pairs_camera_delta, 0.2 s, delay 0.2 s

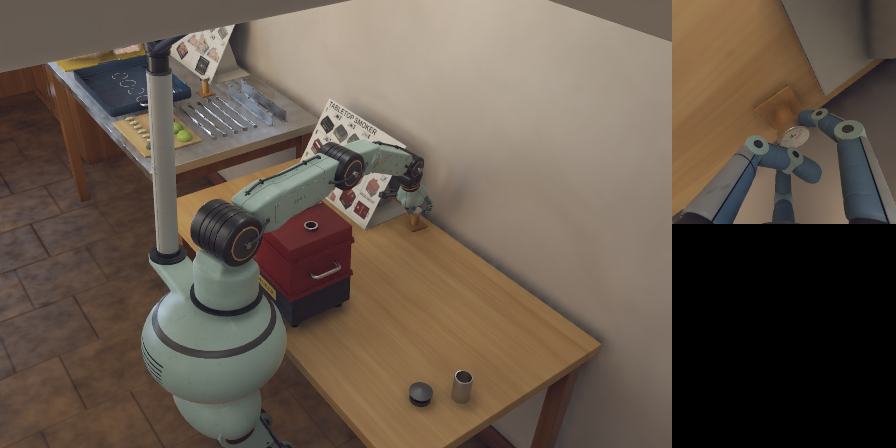R 254 -34 2206, 17 57 80, 48 -76 44, 40, tips 0 28 103, 25 13 148, -25 13 147. Base. Camera 1301, 2 -82 -58

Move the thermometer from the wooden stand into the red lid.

position x=-6 y=-43 z=-44 grip=-15 thumb thumb_x=+0 thumb_y=+0 thumb_z=-1 index index_x=-12 index_y=-3 index_z=-4 middle middle_x=+14 middle_y=-2 middle_z=-4 | base forward=+0 left=+0 turn_left=+0.0
